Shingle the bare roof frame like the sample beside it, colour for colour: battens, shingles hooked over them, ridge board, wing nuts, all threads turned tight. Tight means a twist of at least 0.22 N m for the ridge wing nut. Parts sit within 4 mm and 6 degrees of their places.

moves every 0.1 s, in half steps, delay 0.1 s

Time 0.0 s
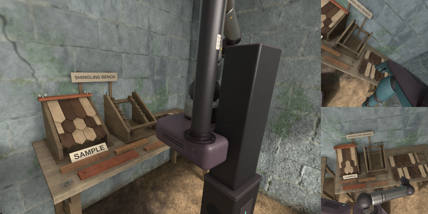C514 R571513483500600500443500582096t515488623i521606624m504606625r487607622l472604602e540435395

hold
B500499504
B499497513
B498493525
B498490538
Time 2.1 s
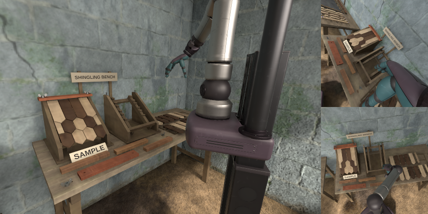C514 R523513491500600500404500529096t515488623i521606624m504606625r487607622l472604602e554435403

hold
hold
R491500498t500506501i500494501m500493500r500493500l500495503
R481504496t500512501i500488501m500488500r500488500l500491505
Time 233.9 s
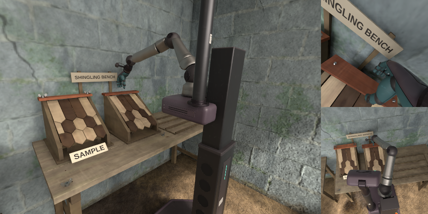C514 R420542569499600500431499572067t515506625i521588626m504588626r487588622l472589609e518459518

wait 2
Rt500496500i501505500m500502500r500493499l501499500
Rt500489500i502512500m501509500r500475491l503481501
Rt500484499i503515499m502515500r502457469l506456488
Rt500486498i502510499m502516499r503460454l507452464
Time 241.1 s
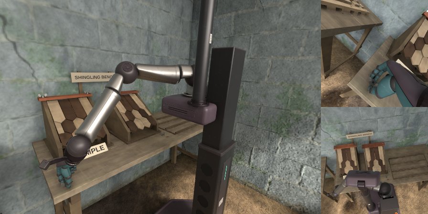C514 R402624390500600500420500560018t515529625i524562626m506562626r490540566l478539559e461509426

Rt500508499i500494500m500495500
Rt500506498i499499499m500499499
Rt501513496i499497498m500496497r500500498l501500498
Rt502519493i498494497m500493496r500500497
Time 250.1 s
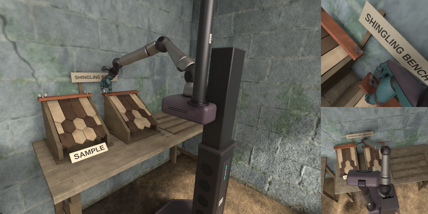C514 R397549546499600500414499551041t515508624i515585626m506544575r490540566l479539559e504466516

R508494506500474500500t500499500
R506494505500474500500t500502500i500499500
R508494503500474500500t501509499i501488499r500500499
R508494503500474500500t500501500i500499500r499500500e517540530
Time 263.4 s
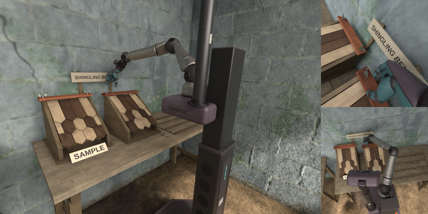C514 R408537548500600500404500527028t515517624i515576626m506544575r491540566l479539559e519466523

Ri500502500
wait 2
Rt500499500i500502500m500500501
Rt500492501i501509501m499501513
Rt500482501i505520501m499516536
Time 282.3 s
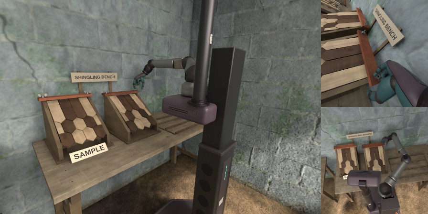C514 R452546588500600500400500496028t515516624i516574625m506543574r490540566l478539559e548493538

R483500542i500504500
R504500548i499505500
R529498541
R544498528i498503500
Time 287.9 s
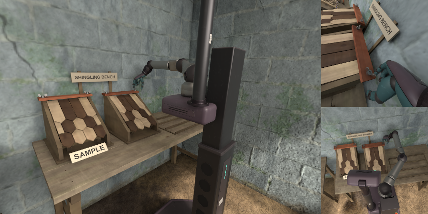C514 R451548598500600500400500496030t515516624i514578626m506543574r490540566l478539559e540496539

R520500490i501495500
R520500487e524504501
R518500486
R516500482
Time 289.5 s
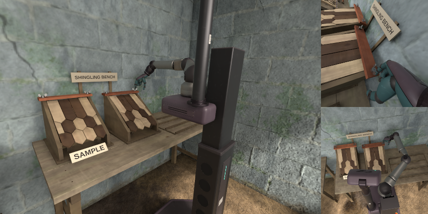C514 R456548595500600501400500498031t515516624i513581625m506543574r490540566l478539559e549495538

R502498484i505481498
R502498481498500499500i505481498
R502498477498506499500i505480498
R503498472498516499500
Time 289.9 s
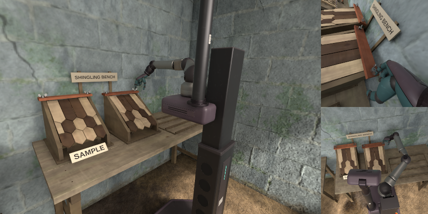C514 R456548595500600501400500499031t515516624i514580625m506543574r490540566l478539559e549494538

R502498467498526499500
R500498463498532499500i506479497
R500500460497532500500
R500500460499526502500e517470490
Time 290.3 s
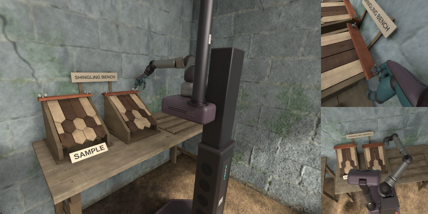C514 R456548593500600501401500516031t515516624i514581626m506543574r490540566l478539559e554489537

R500500463497516500500i506477496
R499500467498506499500i506476496
R497500470i506474496
Ri506472495
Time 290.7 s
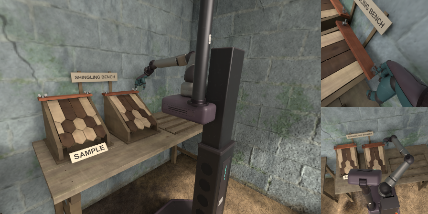C514 R456548591500600501405500532032t515516624i514583625m506543574r490540566l478539559e557483534

R497500470i506471495
hold
Ri507470494
Ri507469494
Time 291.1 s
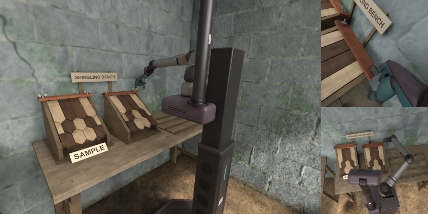C514 R456548591500600501406500533032t515516624i513583625m506543574r490540566l478539559e557482534

Ri507468493
R496500472497492500500i507467493
Ri507466492
Ri507466492
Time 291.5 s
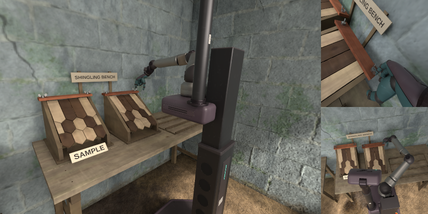C514 R456548591500600501406500533032t515516624i514582625m506543574r490540566l478539559e557482534

hold
R498498473
R498498479
R497500490
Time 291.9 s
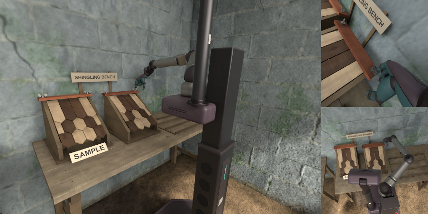C514 R456548592500600501406499533031t515516624i515581625m506543574r490540566l478539559e557482534

R497498500i505467491
R498492506
R501480508
R500460503i502477493
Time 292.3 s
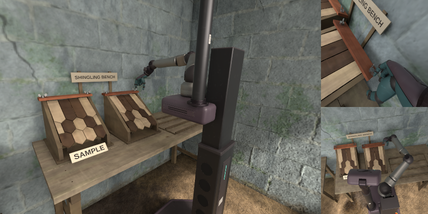C514 R455548594500600501405500532026t515516624i519571624m506543574r490540566l478539559e555484535

R498440503i499508503
R496424502i497524508
R499414494500500500500i496526507e493468490
R509422464500504500500i496516503e519454482
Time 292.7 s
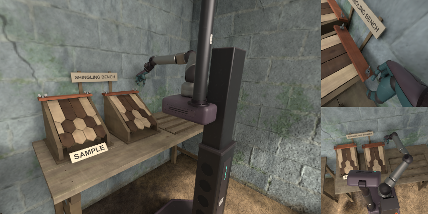C514 R456537594500600500405500530024t515516624i519566624m506543574r490540566l478539559e553480534

R519440432500506500500i497507500e543440469
R524454404500508500500e557428457
R527464390500510500500i499501500e558424449
R528468386500512500500e553424442
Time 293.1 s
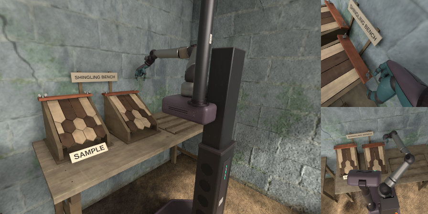C514 R458527585500600500406500533029t515516624i515577625m506543574r490540566l478539559e559472529

R528470386498512499500
R528470386498510499500
R527470390498510499500
R521476411500508500500
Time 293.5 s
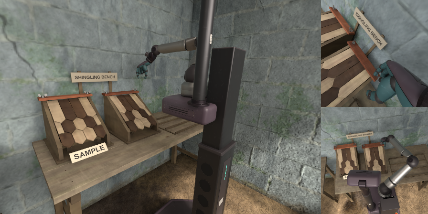C514 R464520562500600500409500540030t515516624i515577625m506543574r490540566l478539559e570454514

R516482435499506502500
R509490464
R505496484
R502498494498500499500
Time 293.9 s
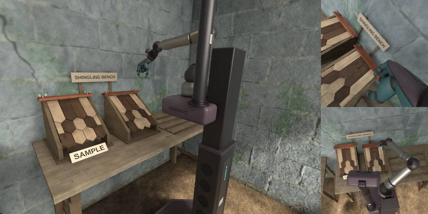C514 R466518552500600500410499544030t515516624i515577625m506543574r490540566l478539559e572448507

hold
hold
hold
hold
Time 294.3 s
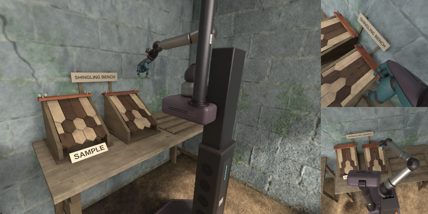C514 R466518551500600500410500544030t515516624i515577625m506543574r490540566l478539559e572448507

hold
hold
hold
hold
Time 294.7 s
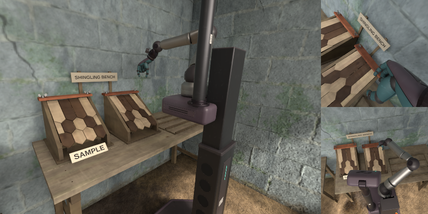C514 R466518551500600500410500544030t515516624i515577625m506543574r490540566l478539559e572448507

hold
hold
hold
hold
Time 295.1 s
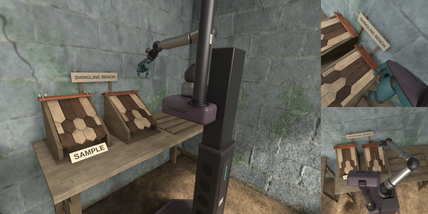C514 R466518551500600500410500544030t515516624i515577625m506543574r490540566l478539559e572448507

done
